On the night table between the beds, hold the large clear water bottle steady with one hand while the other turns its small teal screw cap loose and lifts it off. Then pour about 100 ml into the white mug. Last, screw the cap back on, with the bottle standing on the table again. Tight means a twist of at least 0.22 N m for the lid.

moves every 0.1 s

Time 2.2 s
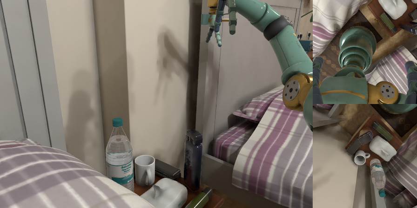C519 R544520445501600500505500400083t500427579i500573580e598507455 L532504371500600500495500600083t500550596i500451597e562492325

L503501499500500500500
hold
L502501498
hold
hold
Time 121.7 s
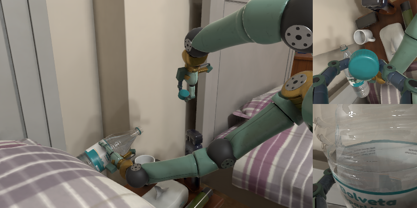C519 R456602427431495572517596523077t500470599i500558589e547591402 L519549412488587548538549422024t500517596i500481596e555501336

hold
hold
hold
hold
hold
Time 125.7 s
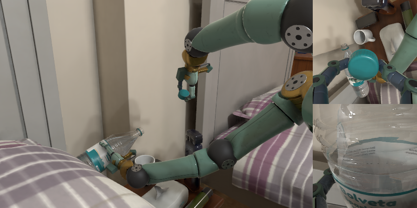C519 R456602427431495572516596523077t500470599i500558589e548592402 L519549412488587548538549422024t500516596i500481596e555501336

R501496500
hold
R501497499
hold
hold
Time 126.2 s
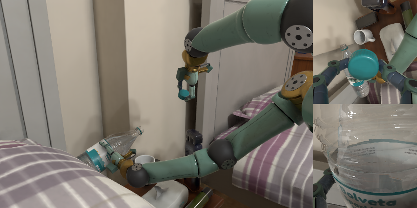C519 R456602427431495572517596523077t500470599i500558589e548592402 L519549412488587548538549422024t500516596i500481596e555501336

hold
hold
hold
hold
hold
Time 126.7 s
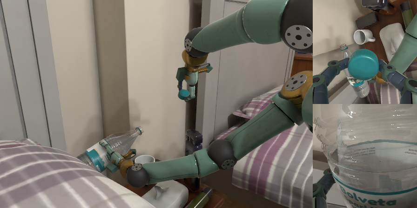C519 R456602427431495572517596523077t500470599i500558589e548592402 L519549412488587548538549422024t500516596i500481596e555501336

hold
hold
hold
hold
hold
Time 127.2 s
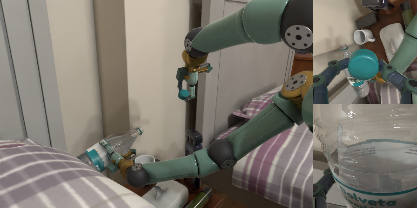C519 R456602427431495572517596523077t500470599i500558589e548592402 L519549412488587548538549422024t500516596i500481596e555501336

hold
hold
hold
hold
hold
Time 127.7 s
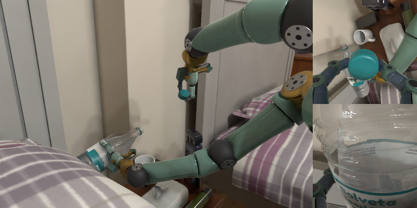C519 R456602427431495572517596523077t500470599i500558589e548592402 L519549412488587548538549422024t500516596i500481596e555501336

hold
hold
hold
hold
hold
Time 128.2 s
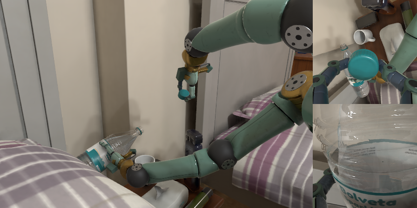C519 R456602427431495572517596523077t500470599i500558589e548592402 L519549412488587548538549422024t500516596i500481596e555501336

hold
hold
hold
hold
hold
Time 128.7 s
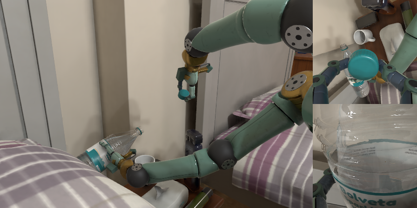C519 R456602427431495572517596523077t500470599i500558589e548592402 L519549412488587548538549422024t500516596i500481596e555501336

hold
hold
hold
hold
hold
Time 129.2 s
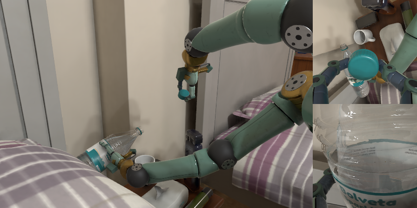C519 R456602427431495572517596523077t500470599i500558589e548592402 L519549412488587548538549422024t500516596i500481596e555501336

hold
hold
hold
hold
hold
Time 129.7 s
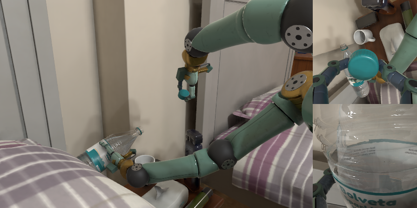C519 R456602427431495572517596523077t500470599i500558589e548592402 L519549412488587548538549422024t500516596i500481596e555501336

hold
hold
hold
hold
hold
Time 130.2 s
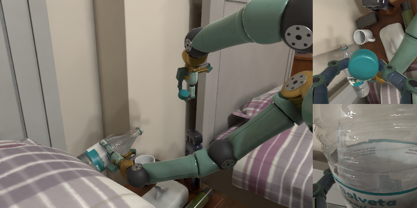C519 R456602427431495572517596523077t500470599i500558589e548592402 L519549412488587548538549422024t500516596i500481596e555501336

hold
hold
hold
R502494500501500500500e499498505
R503491501502500498500
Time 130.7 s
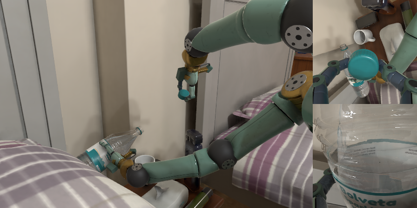C519 R456601427430495572518595524077t500470599i500558589e548592403 L519549412488587548538549422024t500516596i500481596e555501336

R503487501504499496500
R503485501505499495500
R504484502506500494500
R505484502507500493500
R504484503508499492500
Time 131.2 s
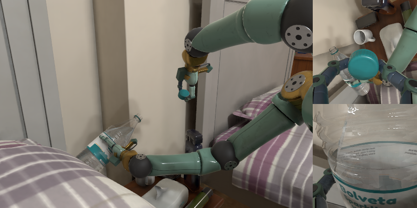C519 R458595428429496571530589535077t500470599i500558589e551595406 L519549412488587548538549422024t500516596i500481596e555501336

R504485504508499491500
R504487504508499491500
R505489504509499491500
R505491504509499491500
R505492504509499491500
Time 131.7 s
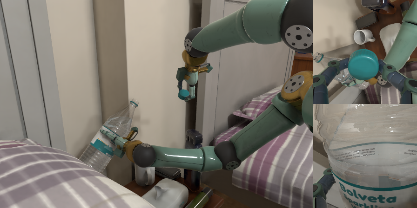C519 R459590431427499569546574550077t500470599i500558589e554597409 L519549412488587548538549422024t500516596i500481596e555501336

R505493503509499490500
R506494503509500490500
R506494503509500490500
R507494502508499490500e502499510
R507493500509499490500
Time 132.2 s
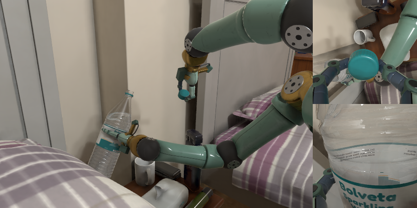C519 R462588433426502568558553562078t500470599i500558589e556598412 L519549412488587548538549422024t500516596i500481596e555501336

R507493499509499490500
R507493497509499490500
R507492496509499490500
R507491493509499490500
R506491491509499490500
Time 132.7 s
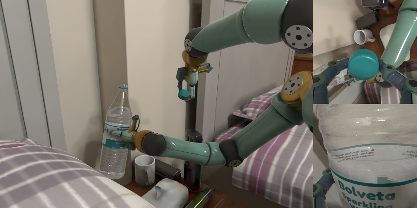C519 R466585431426505567565528570077t500469599i500557590e558599415 L519549412488587548538549422024t500516596i500481596e555501336

R505492489509499490500
R506492486509499490500t500539482i500425481
R510492480508498491500
R514492473507495493500
R517494468505493495500t500542482i500427479
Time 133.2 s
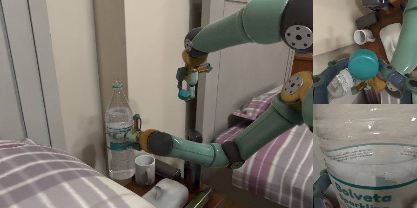C519 R471581420423508563564504577077t500466598i500554591e560601413 L519549412488587548538549422024t500516596i500481596e555501336

R519495466503492498500
R520495466502492499500e508506497
R521496467501492500500
R523497468500492500500
R525497469500491500500
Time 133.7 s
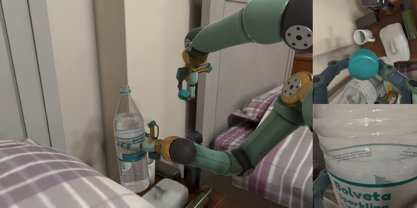C519 R481580403415508552552502585077t500466598i500554591e566605411 L519549412488587548538549422024t500516596i500481596e555501336

R527497472501491500500
R529498475501491500500
R531499477501491500500
R533499480501492500500 L501500498499500500500
R534500483500492500500e517504507 L502502496498503500500
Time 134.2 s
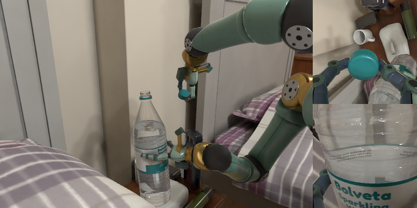C519 R497580389407508537537501593077t500466598i500554591e577610411 L519549412488587548538548421024t500516596i500481596e555502337

R534502485500491500500 L504504494497506501500
R533505486501492500500 L505506490494508501500
R531509487501493500500 L506507488492510501500
R525517489500494500500 L505507487492512502500
R517524492501496501500 L505507486492513502500
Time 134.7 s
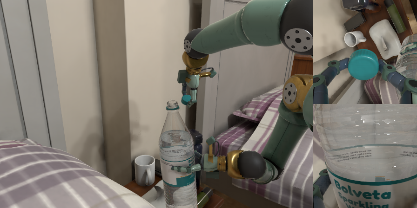C519 R514585382403508523523501597077t500466598i500554591e591611416 L521552407494592539523539411024t500516596i500481596e554502335

R509528496 L504506485491512501500
R503529499 L504506485491512501500
R501528500500500500500 L504506485491512501500
R501525499 L503506485491512501500
R501518499 L502505485492512501500
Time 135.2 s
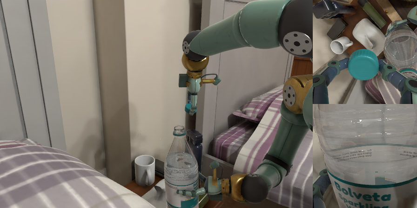C519 R516602381403507521521501598077t500466598i500554591e598611419 L522555398500598522498522403024t500516596i500481596e553503333

R501511500 L502505484492512502500
R501505500501500499500 L501504484492511502500
L500504484491511501500
L500504484491512501500
L500503485492512502500
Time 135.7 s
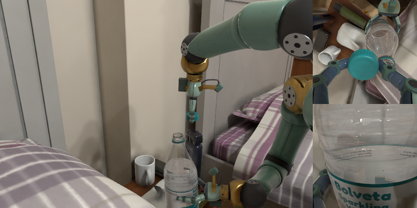C519 R516605381403508521521501598077t500466598i500554591e599611419 L522557390501600507478507403024t500516596i500481596e552503333

L500502487494509501500t500473485i500539472
L500502490495507501500e496504498
hold
hold
L501500499
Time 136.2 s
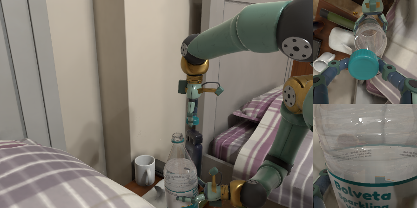C519 R516605381403508521522501598077t500466598i500554591e599611419 L521558386500600500467500406024t500516596i500481596e551504331

hold
hold
hold
hold
hold
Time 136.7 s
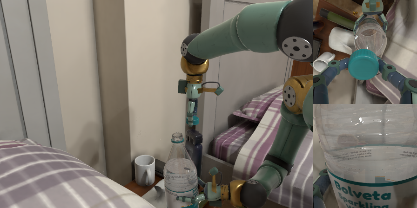C519 R516605381403508521522501598077t500466598i500554591e599611419 L521558386500600500467500406024t500516596i500481596e551504331

hold
hold
hold
hold
hold
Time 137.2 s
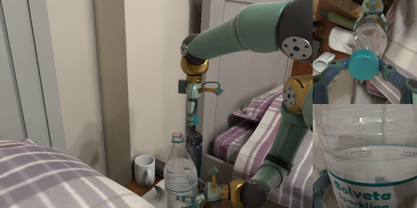C519 R516605381403508521522501598077t500466598i500554591e599611419 L521558386500600500467500406024t500516596i500481596e551504331

hold
hold
hold
hold
hold
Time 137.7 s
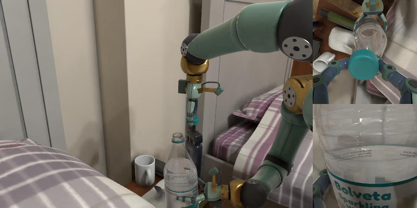C519 R516605381403508521522501598077t500466598i500554591e599611419 L521558386500600500467500406024t500516596i500481596e551504331

hold
hold
hold
hold
hold
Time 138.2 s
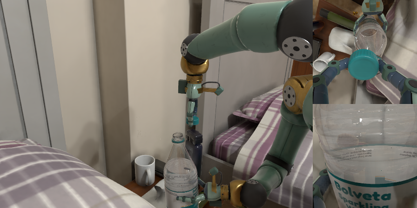C519 R516605381403508521522501598077t500466598i500554591e599611419 L521558386500600500467500406024t500516596i500481596e551504331

hold
hold
hold
hold
hold
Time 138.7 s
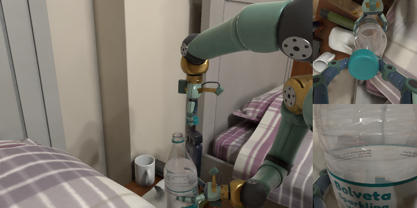C519 R516605381403508521522501598077t500466598i500554591e599611419 L521558386500600500467500406024t500516596i500481596e551504331

hold
hold
hold
hold
hold
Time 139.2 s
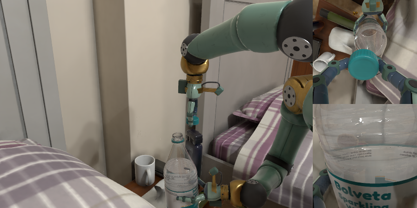C519 R516605381403508521522501598077t500466598i500554591e599611419 L521558386500600500467500406024t500516596i500481596e551504331

hold
hold
hold
hold
hold
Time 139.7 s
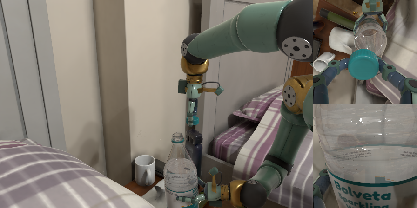C519 R516605381403508521522501598077t500466598i500554591e599611419 L521558386500600500467500406024t500516596i500481596e551504331

hold
hold
hold
hold
hold
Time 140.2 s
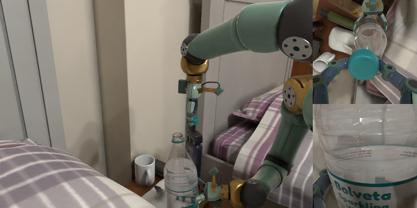C519 R516605381403508521522501598077t500466598i500554591e599611419 L521558386500600500467500406024t500516596i500481596e551504331

hold
hold
R499501499
R496503498
R494504498
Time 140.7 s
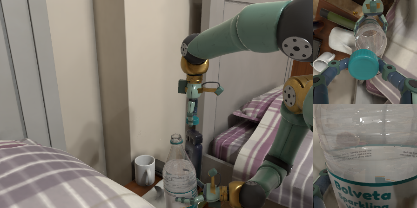C519 R515606381403508521522501598077t500466598i500554591e598611419 L521558386500600500467500406024t500516596i500481596e551504331

R493506498
R493507498
R495506498
R498505499 L500503498
R499504499 L499505497
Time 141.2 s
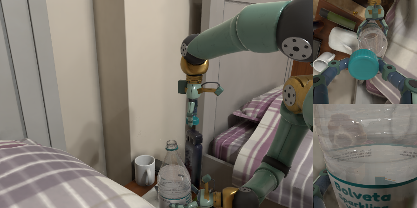C519 R512610380403508521522501598077t500466598i500554591e596612418 L521558386500600500467500406024t500516596i500481596e551504331

R500504499 L497507496
R501503499 L496509495
R502501499 L496510495
R503501499 L495511495
R504502499 L495511495
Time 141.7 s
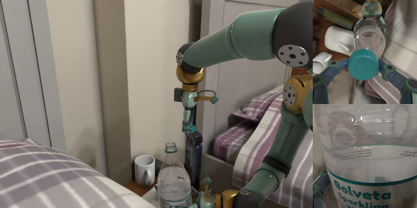C519 R512611380403508521522501598077t500466598i500554591e597612417 L518564384500600500467500405024t500516596i500481596e549507330

R505502499 L495510495
R506502499 L496509496
R505502499 L496509497
R504502499 L497508497
R504502499 L498508497
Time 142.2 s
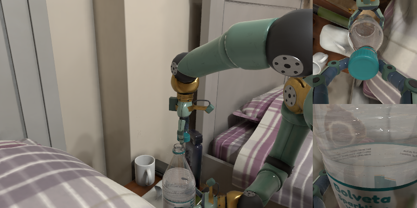C519 R515612380403508521522501598077t500465598i500554591e598612418 L516568382500600500467500406024t500516596i500481596e547509330

L498506497
L499503498
hold
L501501499
hold
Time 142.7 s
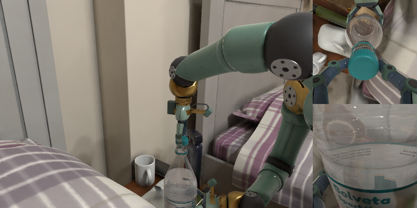C519 R515612380403508521522501598077t500465598i500553591e599612418 L515569382500600500467500406024t500516596i500481596e546510330

hold
hold
hold
hold
L500500500
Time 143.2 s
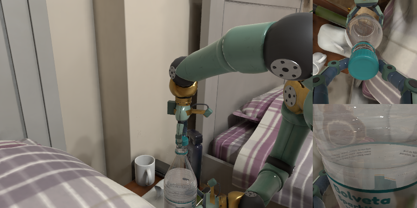C519 R515612380403508521522501598077t500465598i500553591e599612418 L515569382500600500467500406024t500516596i500481596e546510330

hold
hold
hold
hold
hold
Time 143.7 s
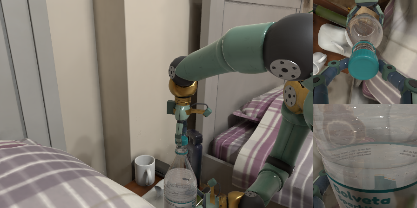C519 R515612380403508521522501598077t500465598i500553591e599612418 L514569382500600500467500406024t500516596i500481596e546510330

hold
hold
hold
hold
hold
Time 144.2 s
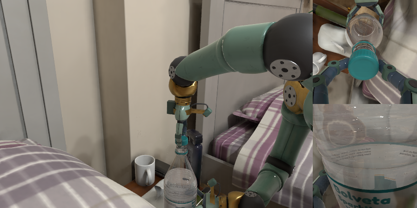C519 R515612380403508521522501598077t500465598i500553591e599612418 L514569382500600500467500406024t500516596i500481596e546510330

hold
hold
hold
hold
hold
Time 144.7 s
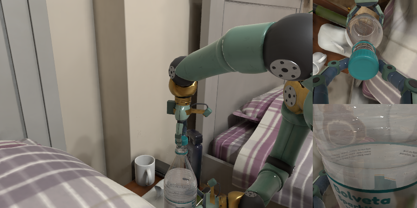C519 R515612380403508521522501598077t500465598i500553591e599612418 L514569382500600500467500406024t500516596i500481596e546510330

hold
hold
hold
hold
hold
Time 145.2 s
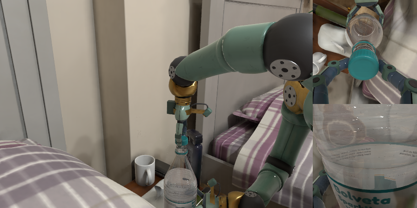C519 R515612380403508521522501598077t500465598i500553591e599612418 L514569382500600500467500406024t500516596i500481596e546510330

hold
hold
hold
hold
hold
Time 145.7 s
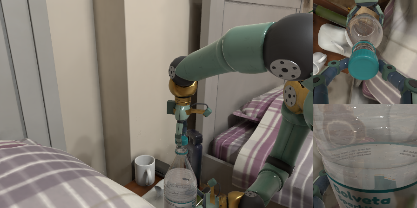C519 R515612380403508521522501598077t500465598i500553591e599612418 L514569382500600500467500406024t500516596i500481596e546510330

hold
hold
hold
hold
hold
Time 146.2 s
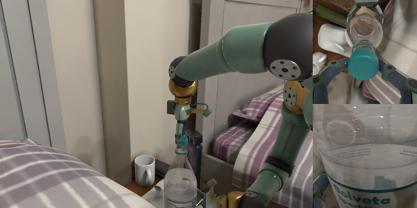C519 R515612380403508521522501598077t500465598i500553591e599612418 L514569382500600500467500406024t500516596i500481596e546510330

hold
hold
hold
hold
hold
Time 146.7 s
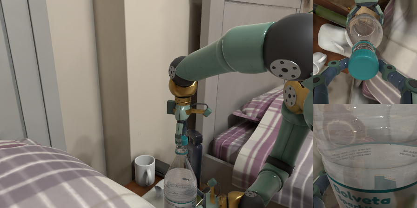C519 R515612380403508521522501598077t500465598i500553591e599612418 L514569382500600500467500406024t500516596i500481596e546510330

hold
hold
hold
hold
hold
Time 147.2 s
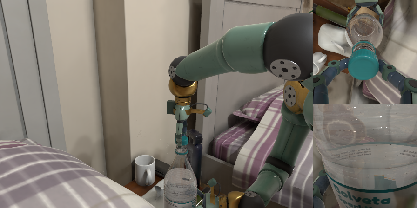C519 R515612380403508521521501598077t500465598i500553591e599612418 L514569382500600500467500406024t500516596i500481596e546510330

hold
hold
hold
hold
hold
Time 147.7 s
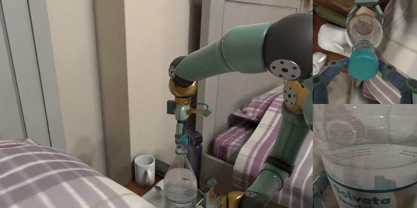C519 R515612380403508521521501598077t500465598i500553591e599612418 L514569382500600500467500406024t500516596i500481596e546510330

hold
hold
hold
hold
hold
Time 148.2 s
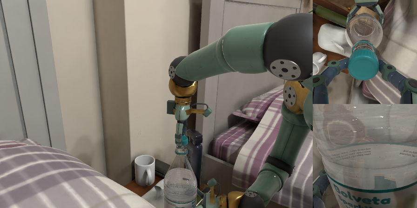C519 R515612380403508521521501598077t500465598i500553591e599612418 L514569382500600500467500406024t500516596i500481596e546510330

hold
hold
hold
hold
L502502499
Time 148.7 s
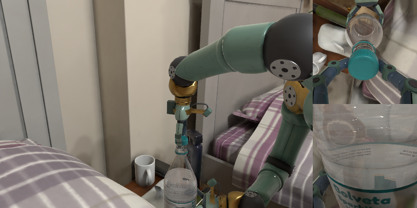C519 R515612380403508521521501598077t500465598i500553591e599612418 L514569382500600500467500406024t500516596i500481596e546510330

L503503499
L502503499
L501503499
L501505499
L501506499
